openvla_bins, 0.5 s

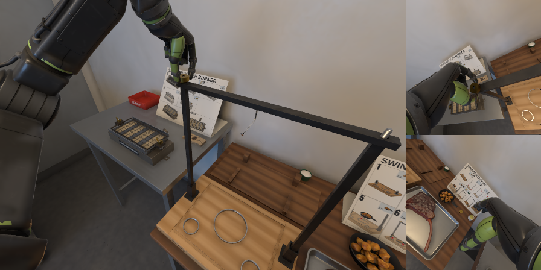R 601 286 103, 0 79 61, 36 -57 74, 96, tips 15 -12 123, 21 106 124, 4 106 125, -13 107 122, -28 104 102. L -49 -151 435, 1 79 61, -40 56 -73, 11, tips 7 -29 124, 24 -64 125, 7 -45 69, -10 -42 62, -22 -40 56. Base. Head 16 37. Camera 1441, 0 -80 -60

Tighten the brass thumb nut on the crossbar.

128 128 128 128 128 128 255 128 128 128 128 128 128 128 128 128 128 128 128 128 128 128 128 128 128 128 128 128 16 119 135 130 135 122 131 128 128 128 128 128 128 128 128 128 128 128 128 128 128
